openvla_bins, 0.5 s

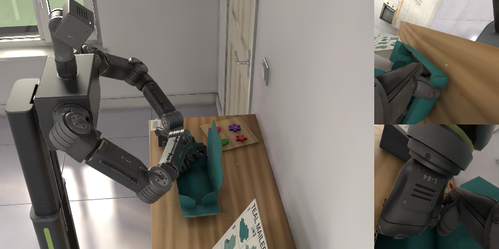R 37 145 2024, 15 83 54, 48 -54 69, 0, tips 18 37 68, 15 38 104, 5 36 62, -8 34 56, -19 32 50. L -23 171 2053, 28 64 72, 2 -75 66, 6, tips 14 -34 104, 18 -53 105, 3 -53 104, -10 -48 102, -23 -51 92. Base. Camera 1397, -2 -80 -60

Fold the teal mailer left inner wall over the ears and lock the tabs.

128 114 113 128 128 128 0 128 128 128 128 129 128 128 128 128 128 128 128 128 128 128 128 128 128 128 128 128 0 132 112 117 127 138 123 128 132 127 128 131 127 128 128 128 128 128 128
